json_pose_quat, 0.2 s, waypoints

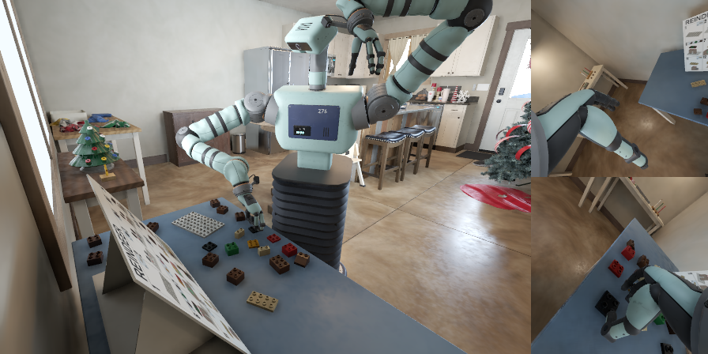R 405 -120 754, 0 -1 -100, 62 79 0, 27, tips 13 12 90, 13 66 91, 5 37 62. L 330 151 1230, 0 0 -100, -82 -57 0, 81, tips 13 10 103, 18 -89 104, 3 -90 105. Base. Camera 1067 156 1194, -88 -32 -34, -34 94 0
{"right": {"position": [0.405, -0.120, 0.754], "rotation": [0.002, 0.326, 0.946, -0.003], "gripper": 0.027, "thumb": [0.013, 0.012, 0.090], "index": [0.013, 0.066, 0.091], "middle": [0.005, 0.037, 0.062]}, "left": {"position": [0.330, 0.151, 1.230], "rotation": [0.002, 0.885, -0.466, 0.000], "gripper": 0.081, "thumb": [0.013, 0.010, 0.103], "index": [0.018, -0.089, 0.104], "middle": [0.003, -0.090, 0.105]}, "base": [0.000, 0.000, 0.000]}

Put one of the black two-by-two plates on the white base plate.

{"right": {"position": [0.405, -0.120, 0.740], "rotation": [-0.002, 0.322, 0.947, 0.000], "middle": [0.006, 0.037, 0.062]}, "left": {"position": [0.331, 0.152, 1.229], "rotation": [0.003, 0.884, -0.468, 0.000]}, "base": [0.000, -0.001, 0.000]}
